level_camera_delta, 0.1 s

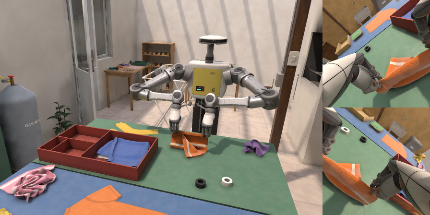R 114 663 1375, 4 99 13, -28 14 -95, 0, tips 17 39 134, 25 51 135, 6 52 136, -11 51 132. L 296 663 1320, 4 99 14, 29 -14 95, 0, tips 16 -37 134, 25 -52 135, 2 -52 135, -11 -50 131. Base. Camera 1595, 1 34 94, 100 -2 0

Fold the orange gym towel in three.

R498500491500500500501t504534484i494482491m499489494r500501500 L498501492500500500501t504465484i495519491m503510494r500498501 B500500500
